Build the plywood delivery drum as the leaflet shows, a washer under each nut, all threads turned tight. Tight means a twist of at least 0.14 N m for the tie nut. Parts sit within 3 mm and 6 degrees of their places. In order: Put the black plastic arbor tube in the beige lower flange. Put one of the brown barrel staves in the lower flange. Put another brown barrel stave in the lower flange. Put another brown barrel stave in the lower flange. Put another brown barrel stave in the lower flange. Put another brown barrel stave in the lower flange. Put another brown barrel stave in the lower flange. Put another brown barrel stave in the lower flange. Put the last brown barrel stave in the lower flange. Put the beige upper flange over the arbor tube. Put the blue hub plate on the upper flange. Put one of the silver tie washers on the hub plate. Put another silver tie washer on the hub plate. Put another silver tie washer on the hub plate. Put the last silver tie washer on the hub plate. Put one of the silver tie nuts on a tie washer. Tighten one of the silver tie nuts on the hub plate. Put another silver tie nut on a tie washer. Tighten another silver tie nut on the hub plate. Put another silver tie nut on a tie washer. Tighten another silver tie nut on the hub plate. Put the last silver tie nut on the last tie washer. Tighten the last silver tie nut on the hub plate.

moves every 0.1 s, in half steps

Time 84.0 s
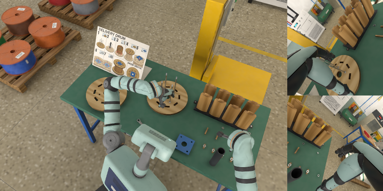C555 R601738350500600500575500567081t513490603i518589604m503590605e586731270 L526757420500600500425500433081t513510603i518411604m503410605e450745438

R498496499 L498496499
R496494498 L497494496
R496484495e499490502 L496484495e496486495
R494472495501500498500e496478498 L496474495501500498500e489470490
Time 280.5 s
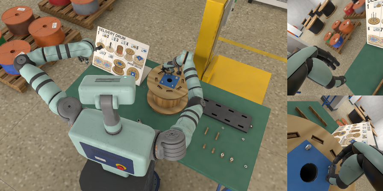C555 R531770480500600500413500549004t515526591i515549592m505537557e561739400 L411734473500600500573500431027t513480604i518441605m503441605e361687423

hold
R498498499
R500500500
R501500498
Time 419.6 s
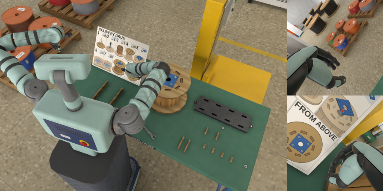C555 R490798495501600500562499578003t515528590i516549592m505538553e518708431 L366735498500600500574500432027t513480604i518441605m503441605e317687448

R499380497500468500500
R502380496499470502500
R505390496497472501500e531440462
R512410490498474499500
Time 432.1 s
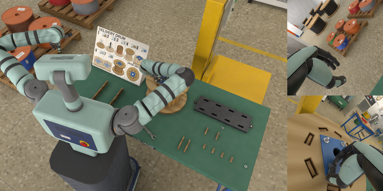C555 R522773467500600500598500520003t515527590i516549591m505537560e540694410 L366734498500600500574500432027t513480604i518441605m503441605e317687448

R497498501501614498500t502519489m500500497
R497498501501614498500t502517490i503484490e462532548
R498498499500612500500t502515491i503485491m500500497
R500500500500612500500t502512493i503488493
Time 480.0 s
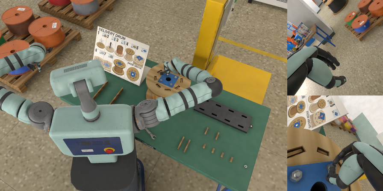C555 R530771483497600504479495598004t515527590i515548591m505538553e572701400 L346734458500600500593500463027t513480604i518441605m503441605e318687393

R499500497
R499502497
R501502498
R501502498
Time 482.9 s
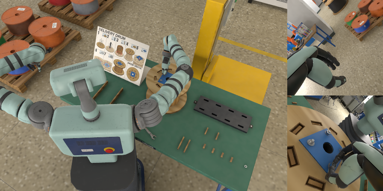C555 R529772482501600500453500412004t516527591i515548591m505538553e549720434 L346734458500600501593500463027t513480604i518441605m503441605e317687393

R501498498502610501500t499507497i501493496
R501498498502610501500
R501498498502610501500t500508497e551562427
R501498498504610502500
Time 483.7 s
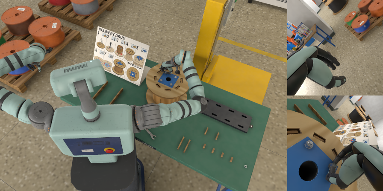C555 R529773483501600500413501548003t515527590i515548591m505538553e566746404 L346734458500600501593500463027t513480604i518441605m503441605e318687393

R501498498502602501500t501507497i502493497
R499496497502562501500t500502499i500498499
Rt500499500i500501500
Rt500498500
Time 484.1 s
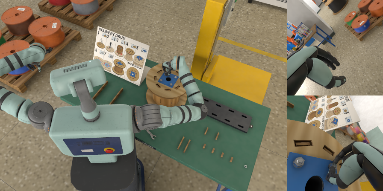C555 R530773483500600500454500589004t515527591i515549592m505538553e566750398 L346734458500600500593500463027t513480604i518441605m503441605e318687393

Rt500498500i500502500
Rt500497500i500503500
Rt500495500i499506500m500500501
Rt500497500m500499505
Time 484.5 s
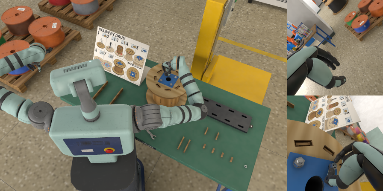C555 R530773483500600500454500589010t515523591i515553592m505538553e566750398 L346734458500600500593500463027t513480604i518441605m503441605e318687393

R501498498t499499500m500498506
R501498498501486498500t500501500m500499506
R501496498501468498500m500500505
R500496500500436500500
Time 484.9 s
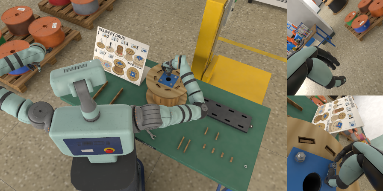C555 R530773483501600500443500582011t514522591i514556592m505536560e566749399 L346734458500600501593500463027t513480604i518441605m503441605e318687393

R500498500500406500500e495470545
R498498499500394500500
R498496499500392500500m500500501
R498494499500390500500
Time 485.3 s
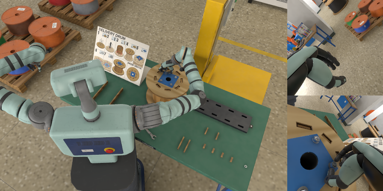C555 R530773483500600500402500520011t515522591i514556592m505536562e564740411 L346734458500600501593500463027t513480604i518441605m503441605e318687393

R497494496500390500500
R497494496501390498500
R497496496501390498500
R498496495499390497500
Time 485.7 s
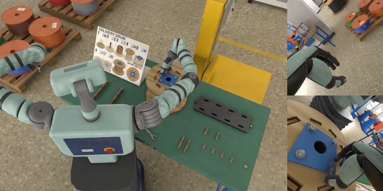C555 R529773483499600501427500432011t515522591i514556592m505536562e555726428 L346734458500600501593500463027t513480604i518441605m503441605e318687393

R498496495500390496500
R498496495500390496500
R500496496499390497500
R500498496499390497500
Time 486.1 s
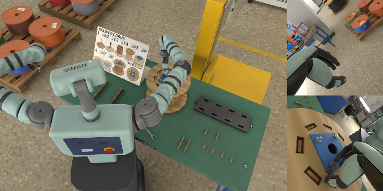C555 R529772483499600500502500400011t515522591i514556592m505536562e544713438 L346734458500600500593500463027t513480604i518441605m503441605e318687393

R501498494502388496500
R503498495501388498500e498468499
R502498496499390497500
R502498496499390497500
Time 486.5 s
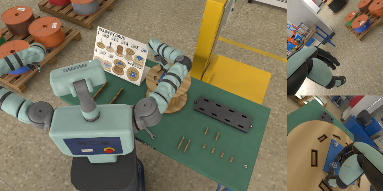C555 R529772483500600500577500436011t515522591i514556592m505536562e544705437 L346734458500600500593500463027t513480604i518441605m503441605e317687393

R502498496500390500500
R503498499500390500500
R503498499500392500500e545488460
R503498499500392500500
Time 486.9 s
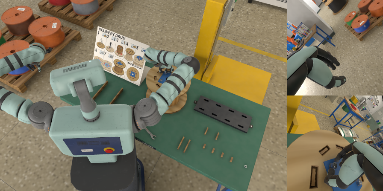C555 R530773483500600500600500505011t515523591i514556592m505536562e552700430 L345734458500600500593500463027t513480604i518441605m503441605e318687393

R503498499502392501500t500502500i500498500
R503498499502392501500t500503499i501497499
R501496498500398500500t500501500i500498500
R501496498500436500500t500504500i501495500
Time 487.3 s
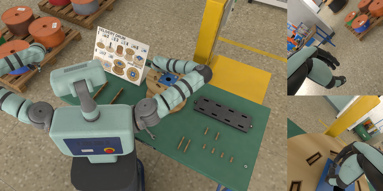C555 R530772483502600500560499580008t515524590i515554591m505536562e563698416 L346734458500600501593500463027t513480604i518441605m503441605e318687393

R503498499501480503500
Ri500496500
R500498500501508503500t500501500
R501498498500544500500t500506496i501493496m500500499
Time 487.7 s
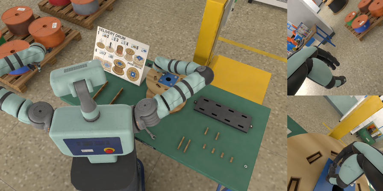C555 R530773483500600500558500581004t514526591i515550592m505536562e565698414 L346734458500600500593500463027t513480604i518441605m503441605e318687393

R502498496500586500500t502514492i503486491m500500497
R499498497500608500500t503520487i504481486
R496496498500614500500t503518489i504483488m500500497
R496496500500614500500t502519489m500500497
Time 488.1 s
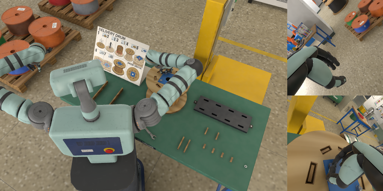C555 R530773482500600500598500521003t515527590i516549591m505536559e555700427 L346734458500600501593500463027t513480604i518441605m503441605e318687393

R496496500501614498500t502517491i503484490
R497498501501616498500t502515492i503485491m500500497
R497498501500614500500t502512493i503487492
R497498501500614500500t501509495i502489494m500500497
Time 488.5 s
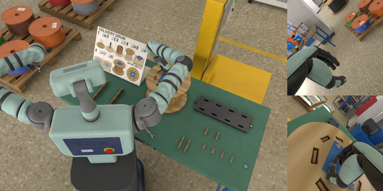C555 R529772482500600500572500430002t515528590i515549592m505536556e545704437 L346734458500600501593500463027t513480604i518441605m503441605e318687393

R497498501502614501500t501507496i502491495
R499498502502614501500t500506497i502492496
R499498502500614500500m500501499
R499500502500614500500t500505498m500501499e519556489
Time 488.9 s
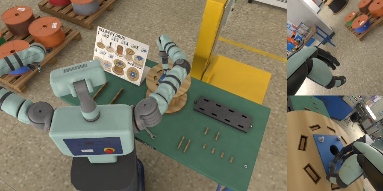C555 R529772483500600501493501400002t515529590i516550592m505537554e543712438 L346734458500600501593500463027t513480604i518441605m503441605e318687393

R499500502500614500500m500501499
R500500500500614500500
R500500500501614503500
R503500499501614503500
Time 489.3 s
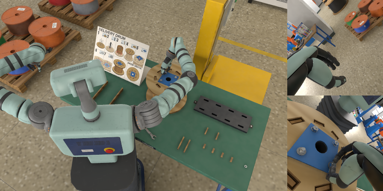C555 R529773483501600501420501440003t515528590i516549592m505538553e553725430 L346734458500600501593500463027t513480604i518441605m503441605e318687393

R503500499499616502500
R501498498499616502500
R501498498501614503500t501506498i500493496e538568418
R503498499501616503500
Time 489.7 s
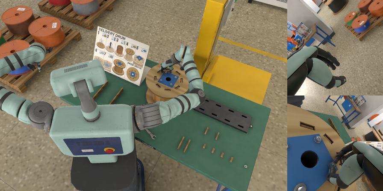C555 R530773483502600500403502523003t514527590i516548592m505538553e564739413 L346734458500600501593500463027t513480604i518441605m503441605e317687393

R504498497501616503500e518560426
R502496496502614501500
R501496498504608502500t501504498i501495497
R501496498503570504500t500502500i500498499
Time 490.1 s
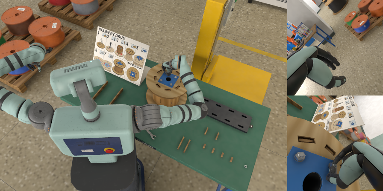C555 R530773483501600500449500586003t515527590i515548592m505538553e566749399 L346734458500600500593500463027t513480604i518441605m503441605e318687393

Rt500499500i500501500
hold
Rt500498500i500502500
Rt500498500
R499498497t500495500i499506499m500500501
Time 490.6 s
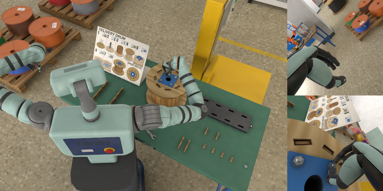C555 R530773483500600500454500589007t514525590i515551592m505538553e566750398 L346734458500600500593500463027t513480604i518441605m503441605e318687393

Rt500495500m500499504
Rt500498500m500498506
Ri500502500m500499506
R499498497m500500505
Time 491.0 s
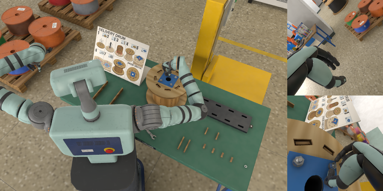C555 R530773483500600500454500589012t514522590i514556591m505536559e566750398 L346734458500600501593500463027t513480604i518441605m503441605e318687393

Rt500501500
Rm500501502
hold
Rm500500501
R499496497500494500500
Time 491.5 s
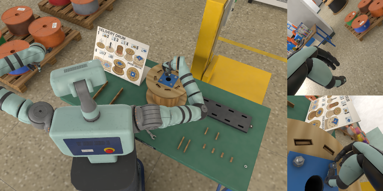C555 R530773483500600500454500589012t514522590i515556591m505537562e566750398 L346734458500600501593500463027t513480604i518441605m503441605e318687393

R499496497500480500500
R501498498500454500500
R501498498500418500500
R498496499500396500500e490462554
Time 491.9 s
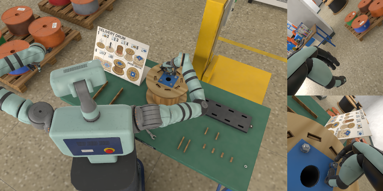C555 R530773483501600500418500557012t514522590i515556591m505537562e567746402 L346734458500600501593500463027t513480604i518441605m503441605e318687393

R498496499500390500500
R496496498500388500500
R496496498501388498500
R497494496501388498500
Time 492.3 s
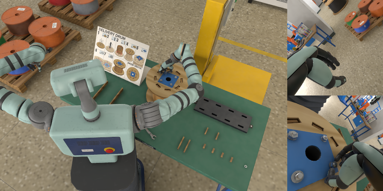C555 R529773483500600500403500476012t514522590i515556591m505536562e561734418 L346734458500600500593500463027t513480604i518441605m503441605e318687393

R497494496500388500500
R497494496501388498500
R498494495501388498500
R500496496500388496500
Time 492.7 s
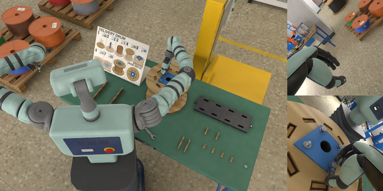C555 R529773483499600501445500416012t514522590i515556591m505536562e550720433 L346734458500600500593500463027t513480604i518441605m503441605e318687393

R500498496500386496500
R500498496500386496500
R503496495500386496500
R503498495499386497500e493464501
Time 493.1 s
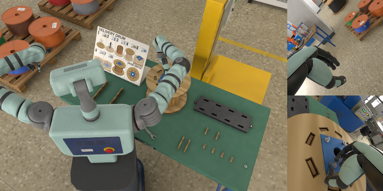C555 R529773483500600501528501404012t514522590i515556591m505536562e543709438 L345735458500600500593500463027t513480604i518441605m503441605e318687393

R503498495499388497500
R502498496501388498500
R502500496500388500500
R503498499500390500500e536480469
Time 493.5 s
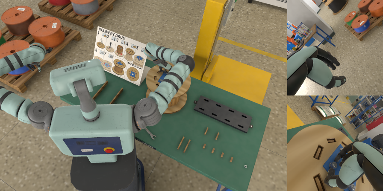C555 R530773482500600500595500470012t514522590i515556591m505536562e546702435 L346734458500600500593500463027t513480604i518441605m503441605e318686393

R503496499500390500500
R503496499500390500500
R503496499500390500500
R503498499500390500500t500501500i500499500
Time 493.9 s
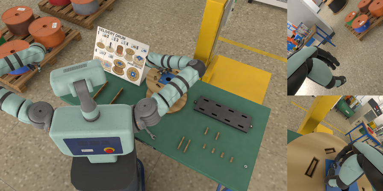C555 R530773483501600500585499553012t514522590i515556591m505537562e557698424 L346734458500600500593500463027t513480604i518441605m503441605e318687393

R503498499502390501500t501507498i501494498m500500499
R501498498501412503500t500504500i500496500m499500500
R501496498501458503500t500503501i500496501m500500501
Rt500501501i500497501m500500501
